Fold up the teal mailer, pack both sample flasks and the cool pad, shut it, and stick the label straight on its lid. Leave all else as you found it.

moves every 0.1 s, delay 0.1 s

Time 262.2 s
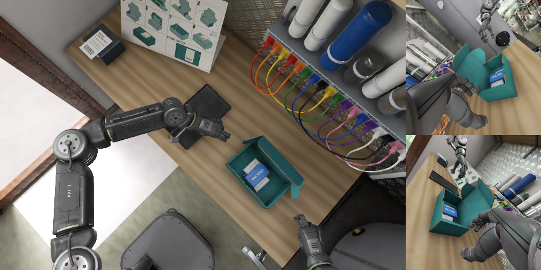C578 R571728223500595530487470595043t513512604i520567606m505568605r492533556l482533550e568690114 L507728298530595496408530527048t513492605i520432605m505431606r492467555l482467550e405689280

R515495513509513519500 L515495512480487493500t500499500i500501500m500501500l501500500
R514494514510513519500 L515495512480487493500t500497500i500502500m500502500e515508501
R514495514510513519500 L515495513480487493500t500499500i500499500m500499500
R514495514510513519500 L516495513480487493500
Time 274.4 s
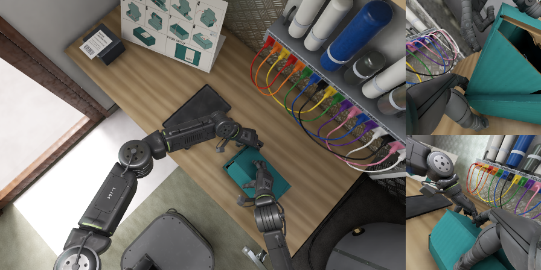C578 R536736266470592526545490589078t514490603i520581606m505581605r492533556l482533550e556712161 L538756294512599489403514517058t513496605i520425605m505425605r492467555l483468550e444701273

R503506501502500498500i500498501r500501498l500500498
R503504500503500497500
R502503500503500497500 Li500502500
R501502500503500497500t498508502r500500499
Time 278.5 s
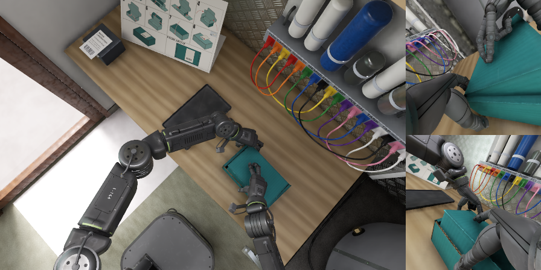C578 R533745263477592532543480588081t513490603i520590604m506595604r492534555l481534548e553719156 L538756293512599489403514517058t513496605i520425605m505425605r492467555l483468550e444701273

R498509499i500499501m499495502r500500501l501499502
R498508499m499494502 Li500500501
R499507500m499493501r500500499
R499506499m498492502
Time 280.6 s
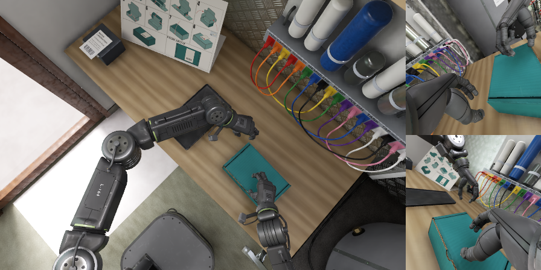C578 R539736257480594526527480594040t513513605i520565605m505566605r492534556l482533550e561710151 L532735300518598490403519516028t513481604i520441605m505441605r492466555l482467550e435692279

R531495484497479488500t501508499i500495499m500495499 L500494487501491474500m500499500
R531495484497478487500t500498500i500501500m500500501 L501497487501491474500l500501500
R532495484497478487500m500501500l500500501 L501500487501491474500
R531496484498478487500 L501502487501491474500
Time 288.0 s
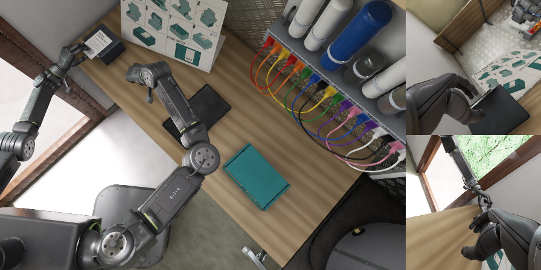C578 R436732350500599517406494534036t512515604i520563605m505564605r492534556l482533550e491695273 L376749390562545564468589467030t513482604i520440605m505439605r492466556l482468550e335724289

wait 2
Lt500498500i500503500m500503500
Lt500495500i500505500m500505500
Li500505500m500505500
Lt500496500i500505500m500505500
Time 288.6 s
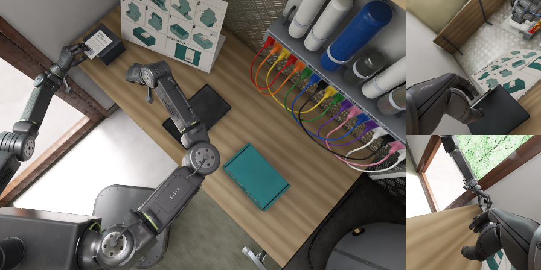C578 R436732350500599517406494534036t512515604i520563605m505564605r492534556l482533550e491695273 L376749390562545564468589467023t513479604i520443605m505443605r492466556l482468550e336724289

Lt500496500i500505500m500505500
Li500505500m500505500
Lt500496500i500505500m500505500
Lt500496500i500505500m500505500
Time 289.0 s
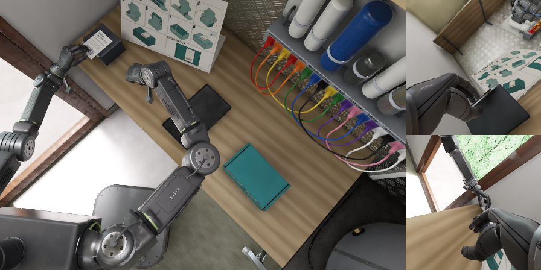C578 R436732350500599517406494534036t513515604i520563605m505564605r492534556l482533550e491695273 L376749390562545564468589467013t513474604i520449606m505449605r492466556l482468550e336724289

Lt500496500i500506500m500505500
Lt500496500i500501500m500501500
Lt500496500i500500499
Lt500496500
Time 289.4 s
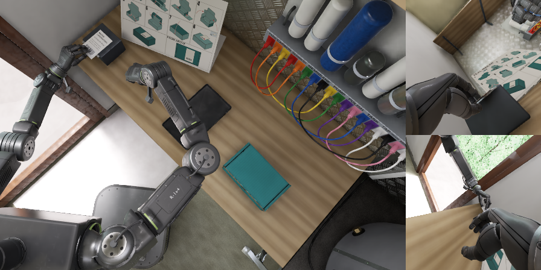C578 R436732350500599517406494534036t513515604i520563605m505564605r492534556l482533550e491695273 L376749390562545564468589467006t513470604i520452606m505452606r492466556l482468550e336724289

Lt499496500m500500499
Lt499496500
Lt500498499i500502499m500503499
Lt501494497i499505498m500506498r500500498l500499499
Lt501493497l500500498
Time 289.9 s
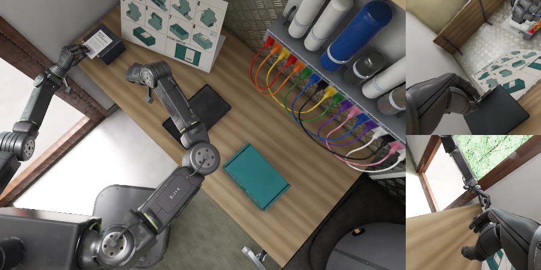C578 R436732350500599517406494534036t512515604i520563605m505564605r492534556l482533550e491695273 L376749390562545564468589467002t512465604i520451605m505451605r492466556l482468550e336724289

Lt501492497i499505499m499506498r500500497
Lt501491497i499505499m499507497l501500498
Lr500500498
Lt501490496i499506498m499508496r500500498l501499498
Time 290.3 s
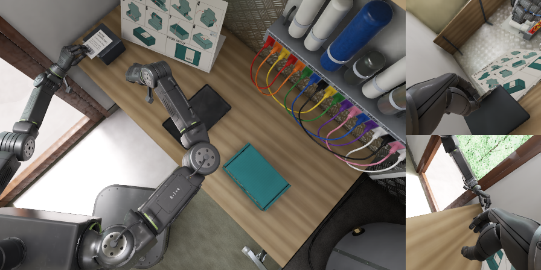C578 R436732350500599517406494534036t512515604i520563605m505564605r492534556l482533550e491695273 L376749390562545564468589468000t513464603i520453605m505452605r492466553l482467548e336724289

Lt501489495i499507497m499509496
L498501501t501488495r500499498
L496500499t502487494i498507497m500510495l500500499
L493498496t502486494i498508497r500499498l500500499
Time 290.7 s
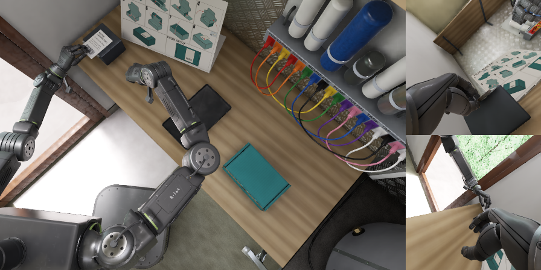C578 R436732350500599517406494534036t513515604i520563605m505564605r492534556l482533550e491695273 L376748390562545564469589468000t512463603i520453605m505452605r492466551l483466546e336724289

L489495493t502485493m500510495l500500499
L485491488
L481484483t502484492i498510496m499511494r499499498l500499499e471523473
L481470480
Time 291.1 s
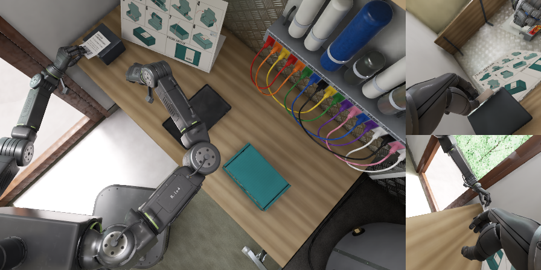C578 R436732350500599517406494534036t512515604i520563605m505564605r492534556l482533550e491695273 L373746388562546564468589467000t513462603i520453605m506453605r492465549l482466545e332729285

L483457476500499500500t502484493i498511496m499512494l500499499
L496456464501494499500
L509463451502487498500
L523475439503482497500
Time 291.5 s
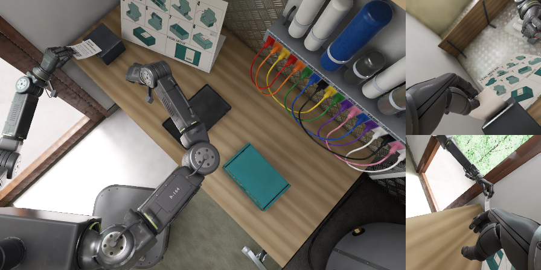C578 R436732350500599517406494534036t512515604i520563605m505564605r492534556l482533550e491695273 L369735380559546566469589466000t513462603i520454605m508454605r491464548l482465544e320735275

L532485433504478497500
L537491431505476497500e495522449
L538495431505476496500
L538496431504475497500
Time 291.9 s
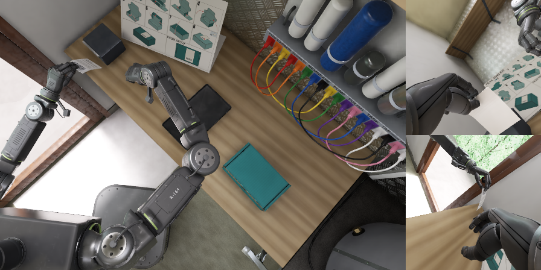C578 R436732350500599517406494534036t512515604i520563605m505564605r492534556l482533550e491695273 L378729360543542580479591464000t513462603i520455605m508454605r491464548l482465544e311742259

L535497435504476497500
L525497453503482498500
hold
L505500490
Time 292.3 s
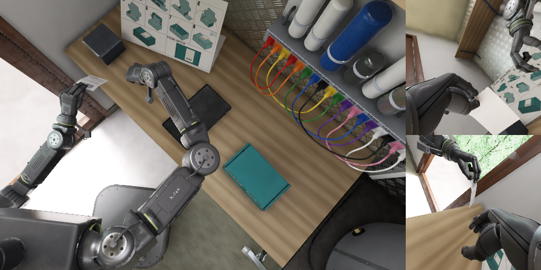C578 R436732350500599517406494534036t512515604i520563605m505564605r492534556l482533550e491695273 L388728342525538589490593464000t513462603i520455605m508454605r491464548l482465544e321750243

L501501498500498500500t502483492i497509496m496512493l500500499
hold
hold
hold
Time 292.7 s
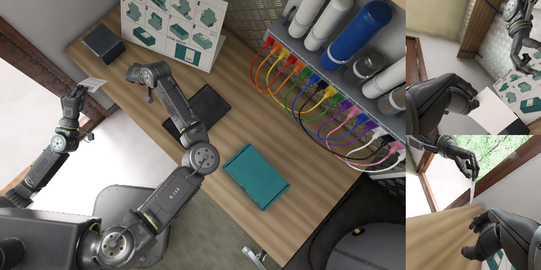C578 R436732350500599517406494534036t512515604i520563605m505564605r492534556l482533550e491695273 L388728340522537590491593464000t512462603i519454605m504455605r491464547l481465543e324751241

Lt504484492i498510495m500510494
B498496493
B493489480
B488480465
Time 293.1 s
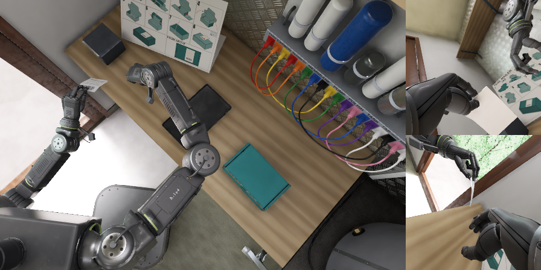C578 R438732349501599516406495535036t512515604i520563605m505564605r492534556l482533550e492695272 L390728340523538590490593464000t512462603i519454605m502455604r491464547l481465543e325751241

B483473452
B480466442
L499502501 B476462433
Lt503484492i499511495 B474459426
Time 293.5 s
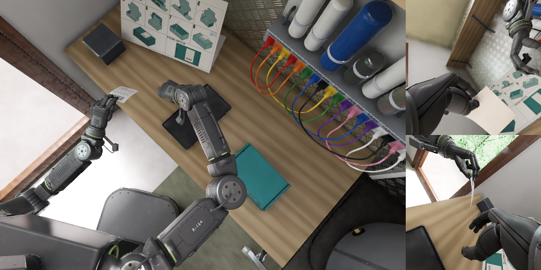C578 R470732331503599516412494548036t512515604i520563605m505564605r492534556l482533550e509695251 L421728329536537585485593466000t512462603i518454605m502455604r491464547l481465543e339751241

B472457422
B472457422
B472458425
B475462430
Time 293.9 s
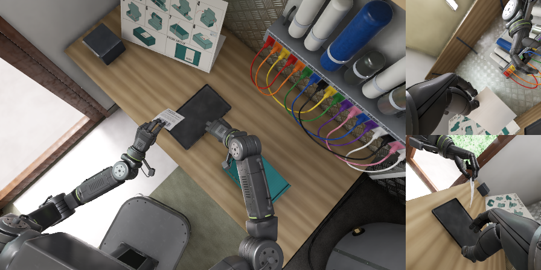C578 R511733297506599515425495566036t512515604i520563605m505564605r492534556l482533550e532695209 L463728305554538575478593470000t512462603i520454605m502455604r491464547l481465543e363751237

Lt502484493 B478466438
B482471448
B486477461
B492486475
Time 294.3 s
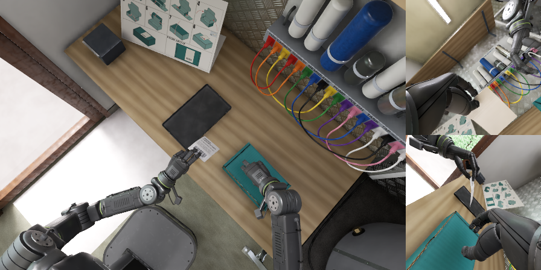C578 R537733263509599514438494578036t512515604i520563605m505564605r492534556l482533550e543695171 L491728280566537565473593474000t512462603i520454605m502455604r491464547l481465543e383751229

B497494489
hold
hold
hold
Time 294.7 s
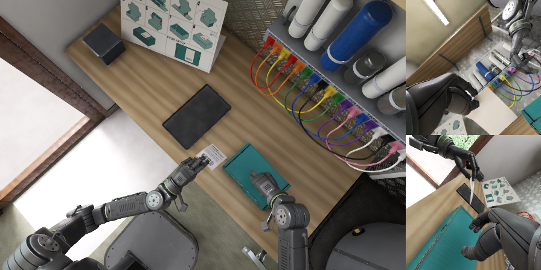C578 R541733258509599514440495580036t512515604i520563605m505564605r492534556l482533550e545695161 L496728276568538563472593474000t512462603i520454605m502455604r491464547l481465543e387751227

L500498497t501484493m502510494
hold
hold
hold
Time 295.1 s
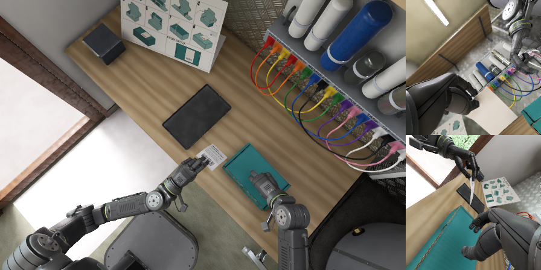C578 R541733257509599514440494580036t512515604i520563605m505564605r492534556l482533550e545695161 L496728275568538563472593475000t512462603i520454605m503455604r491464547l481465543e387751227

R518499490500501500500 L518496492e517499506
R538499479500503500500 L537492483500501500500e533496518
R556499469500504500500 L554489476e547491528
R564500465500505500500 L561490473e554488526
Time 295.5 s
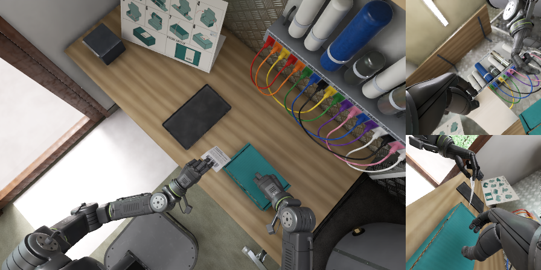C578 R547733254509599514441494581036t513515604i520563605m505564605r492534556l482533550e545695159 L502727273568538563472593475000t512462603i520454605m503455604r491464547l481465543e391750228

R566500464500505500500 L563492472500502500500e558488514
R562500466500505499500 L563495472e560488500
R545499474 L563497471e561486493
L562500472500502500500e559480499
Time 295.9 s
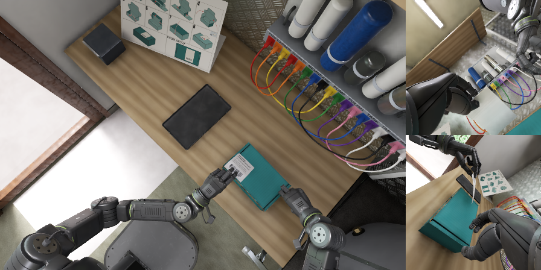C578 R567733244510599513445494584036t512515604i520563605m505564605r492534556l482533550e547694153 L522725265569537562472593475000t512462603i520454605m503455604r491464547l481465543e408747233

L556512477e552476509
L546524486t500485493i498512495e543474515
R499499500499500500500 L529528493e529480515
L514525498e516486512
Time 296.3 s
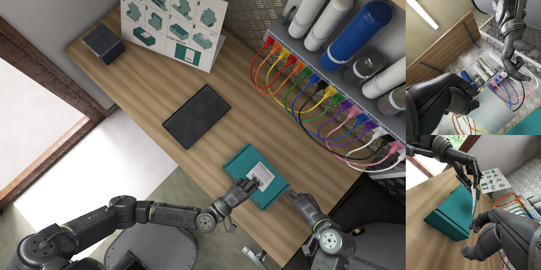C578 R572733241510599513446495584036t513515604i520563605m505564605r492534556l482533550e547693152 L539729258570537561472593476000t511463603i521455605m503455604r491464547l481465543e425741234

L502521497e506492510
L495519496e501495510
L492518494e498497509
L492517494e498498507
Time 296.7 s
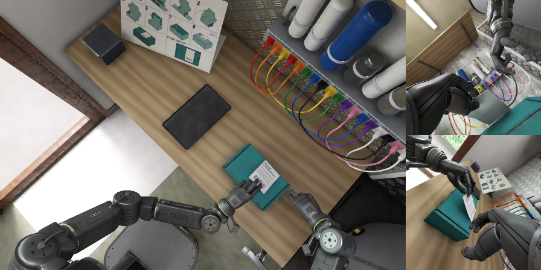C578 R572733241510599512446495584036t512515604i520563605m505564605r492534556l482533550e547693152 L541736257570537561472593476000t511463603i521456604m503455604r491464547l481465543e428738238

L492515495e498498505
L493513495e499498504
L495509496
Lt501483492i496510495m501511493
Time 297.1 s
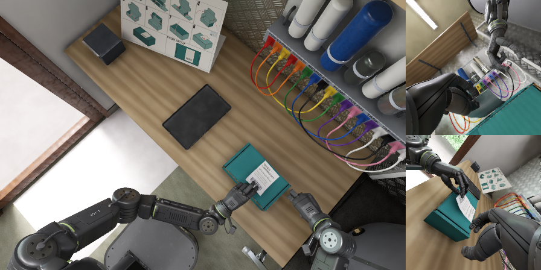C578 R572733241510599512446495584036t513515604i520563605m505564605r492534556l482533550e547693152 L539741255570537561472593475000t511463603i521456604m503455604r491464547l481465543e428737239

hold
L498500500
Lt503483492m503512492
hold
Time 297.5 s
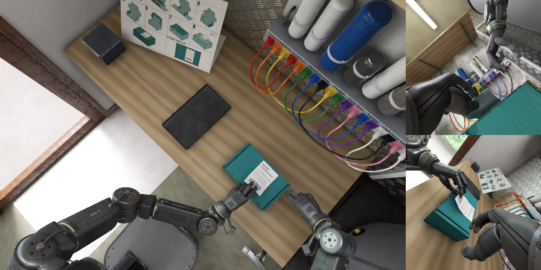C578 R572733241510599512446495584036t512515604i520563605m505564605r492534556l482533550e547693152 L538742255570538561472593475000t510463603i519456604m501456604r491464547l481465543e427737240

Lm502511493
Lm500508496
L498498499
R497499500 L497497499m500510495
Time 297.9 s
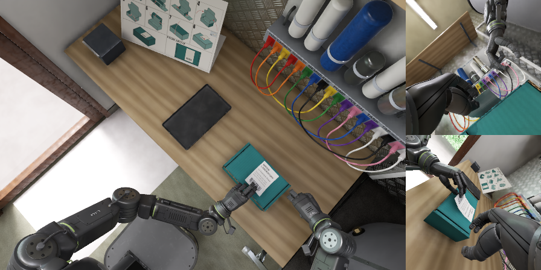C578 R572733241510599512446495584036t512515604i520563605m505564605r492534556l482533550e547693152 L538742255570538561472593475000t511463603i519456604m505455604r491464547l481465543e427737240

L497497499m499508496
Lm499509495
R498499500 Lm500510494
hold
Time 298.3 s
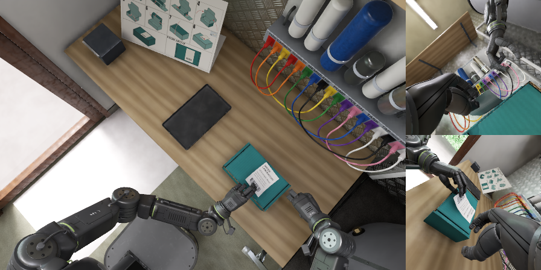C578 R572733241510599512446495584036t512515604i520563605m505564605r492534556l482533550e547693152 L538742255570538561472593475000t511463603i519456604m506454605r491464547l481465543e427737240

hold
R490502514 L499499499500498500500
R482505527 L500499499500496500500e508496499
R474509539 L501499499500495500500e511495498
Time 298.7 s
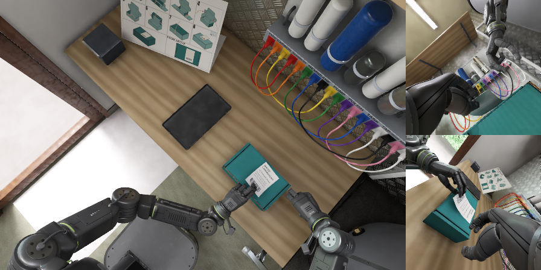C578 R571733243510599512446495584036t512515604i520563605m505564605r492534556l482533550e547693153 L538741254569538562472593475000t511463603i519456604m506455605r491464547l481465543e427737240

R471511544 L501499499500494500500e513493499
R469514543 L501499499500494499500
R469517539 L501499499500494499500e513493496
R476514527 L501499499500495500500
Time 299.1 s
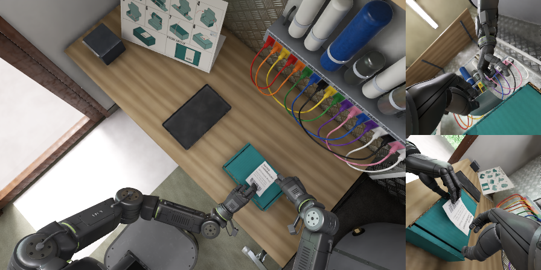C578 R563737256510599512446495584036t512515604i520563605m505564605r492534556l482533550e545695163 L538742255565537566474593473000t511463603i519456604m506455605r491464547l481465543e430736239

hold
hold
Lt503484493
hold
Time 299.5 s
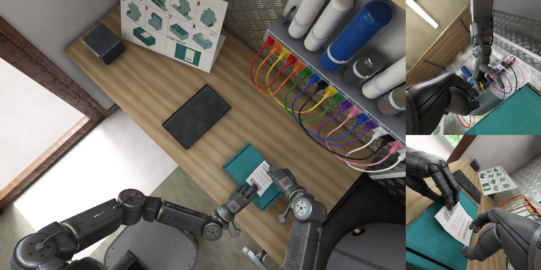C578 R558740261510599512446495584036t512515604i520563605m505564605r492534556l482533550e542697168 L539742254563538568474593473000t511463603i519456604m506455605r491464547l481465543e432735238

L498499500
R497500502
R488504511
R480508521
R479512521
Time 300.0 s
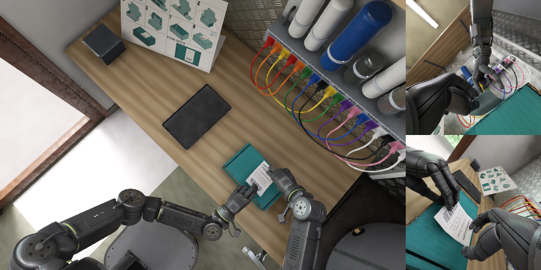C578 R558741262510599512446495584036t512515604i520563605m505564605r492534556l482533550e542697169 L539742254563538568474593473000t511463603i519456604m506455605r491464547l481465543e432735238

R484513516
R491513507
R496512502
R498508500
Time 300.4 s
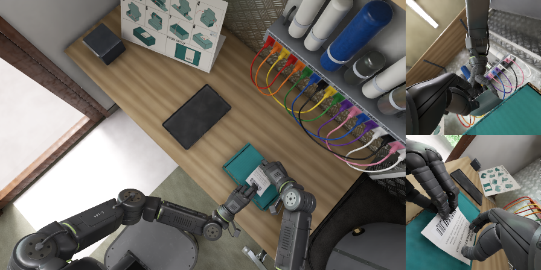C578 R553744268510599512446495584036t512515604i520563605m505564605r492534556l482533550e539699174 L539742255563538568474593472000t511463603i519456604m506455605r491464547l481465543e432735238

R498505500
Lt504483492
hold
hold
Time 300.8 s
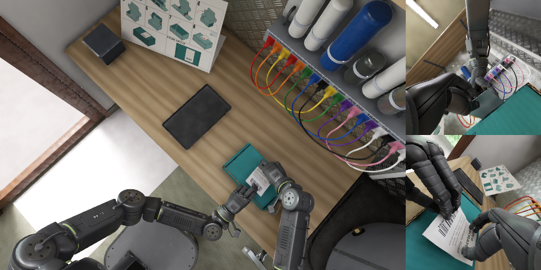C578 R552746268510599512446495584036t512515604i520563605m505564605r492534556l482533550e539699174 L539742254563538568474593473000t512463603i519456604m506455604r491464547l481465543e432734238

Lt499500500i500495500m501495500l501500500
Rt501500501
Li500490503m502494501
Lt500499500i501490502m502490503
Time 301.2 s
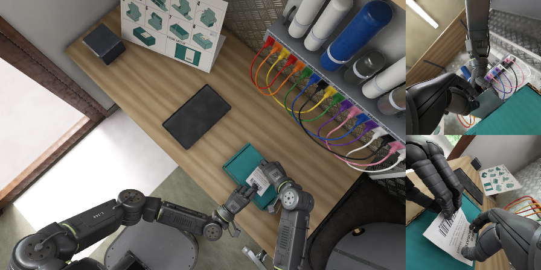C578 R552746268511599512446495584036t512515604i520563605m505564605r492534556l482533550e539699174 L539741254563538568474593473000t511463603i519453604m507451604r491464547l482465543e432735238

Lt500499500i501490502m502490503
Li501490501m502491502
Li501490501m502492501
Rt501501500 Li501490501m502492501
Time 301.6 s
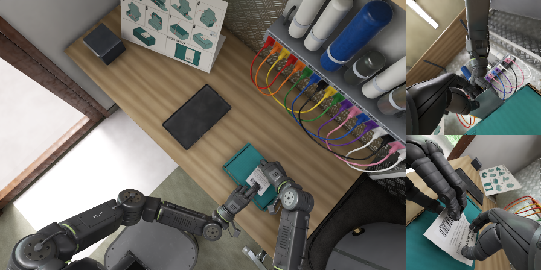C578 R552746268511599512446496584036t512515605i520563605m505564605r492534556l482533550e539699175 L539741254563538568474593473011t511463604i520440607m509440608r491464547l482465543e432735238

Li501490500m501492500
Li501490500m501493500
Rt502501500 Li501490499m501493499
Li501490498m501493499
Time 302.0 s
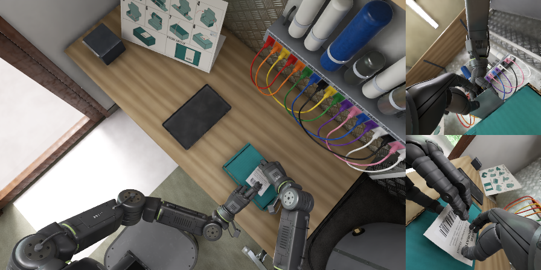C578 R552746268511599512446496584036t512515605i520563605m505564605r492534556l482533550e539699175 L539741254563538568474593473022t511463604i522427608m511430608r491464547l482465543e432735238

Li501491498m501493499
Li501492498m501493499
Lm502493499
L498499499i500497499m501493498
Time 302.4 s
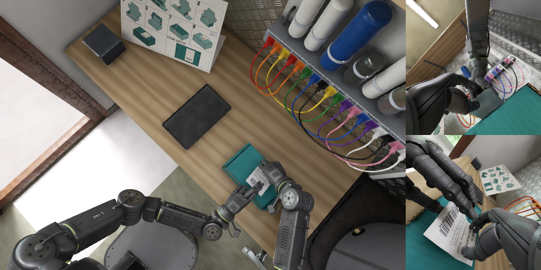C578 R552746268511599512446496584036t512515604i520563605m505564605r492534556l482533550e539699175 L539741254563538568474593473033t511463604i524416606m512421607r491464547l482465543e432735238

L496499498m501493498e500498505
L494499496e499498507
L493499494t500499499e499498508
L491499492e497500506
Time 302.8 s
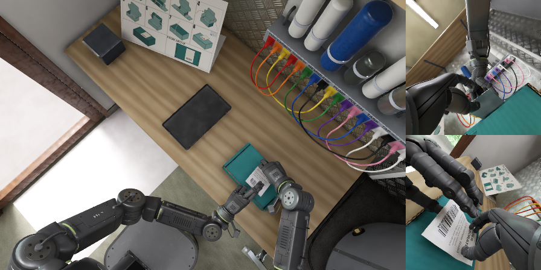C578 R552746268511599512446496584036t513515604i520563605m505564605r492534556l482533550e539699175 L538741254563538568474593473040t512465604i524413605m513413605r491464547l482465543e432734239

L489499490e494502503
L487498489e491506499
Rt497500501 L486499488e489509496
L489500491t499497499
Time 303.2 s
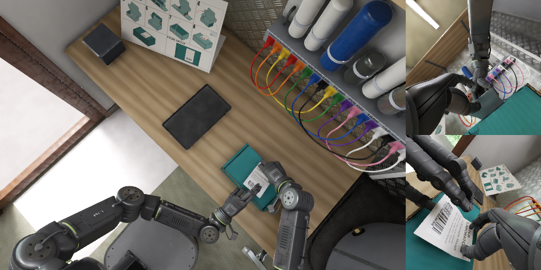C578 R552746268511599512446496584034t515517604i520563605m505564605r492534556l482533550e539699174 L536741252563538568474593473041t512466604i524413605m513412605r491464547l482465543e431735240

Rt497498501 Lm499500500
Rt498497500 L497500498i497500500m495499500
Li495500500m495499500
Rt498496500 Lm495499500
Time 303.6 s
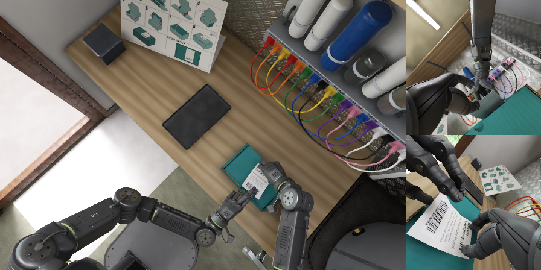C578 R552746268511599512446496584034t513517605i520563605m505564605r492534556l482533550e539699175 L533741249563538568474593473039t512463603i522413605m510411605r491464547l482465543e429737239

Li497501500m495499500
hold
Rt497496500
Rt497495500 L500500500i499501500m499500500
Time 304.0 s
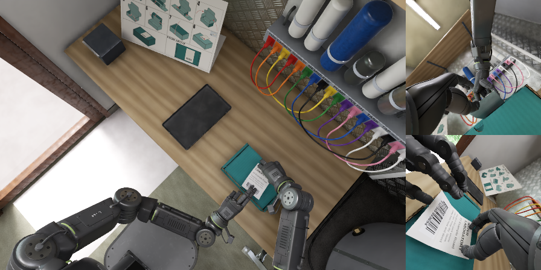C578 R552746268511599512446495584034t513517604i520563605m505564605r492534556l482533550e539699175 L533741249563538568474593473039t512463603i518414605m505411605r491464547l482465543e429737239

Rt497495501 L501500500i499502501
hold
Rt497495501 Li500500501
Li500497499
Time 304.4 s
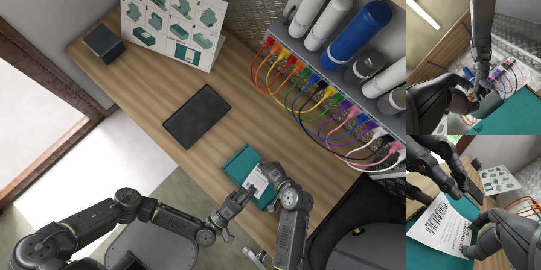C578 R552746268510599512446495584035t513516604i520563605m505564605r492534556l482533550e539699175 L533741249563538568474593473038t512463603i517415605m504410605r491464547l482465543e429737239

Rt497494500 Li500496499
hold
hold
R508494489t497493500
